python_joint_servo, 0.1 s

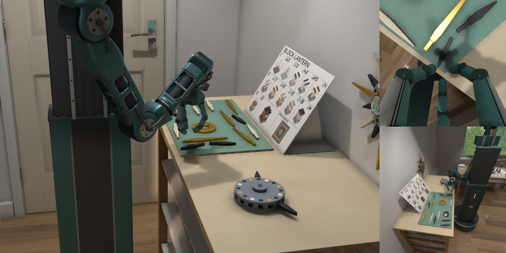R joints -119 20 107 40 -108 127, -174 317 86, 0 0 -100, 98 20 0, 28, tips 0 -23 153, 19 11 152, -19 11 152. Torso joints 724. Base. Camera 1344 -31 742, -90 21 -39, 22 98 2
arm.servo_j([-2.078, 0.346, 1.861, 0.703, -1.877, 2.208])
arm.gripper.move(0.028)
arm.move_thumb(0.000, -0.023, 0.153)
arm.move_index(0.019, 0.011, 0.152)
arm.move_middle(-0.019, 0.011, 0.152)
torso.move(0.724)
base.move(0.000, 0.000, 0.000)

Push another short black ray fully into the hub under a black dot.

arm.servo_j([-2.077, 0.335, 1.844, 0.698, -1.855, 2.190])
arm.gripper.move(0.029)
arm.move_index(0.020, 0.011, 0.152)
base.move(0.000, 0.000, 0.001)
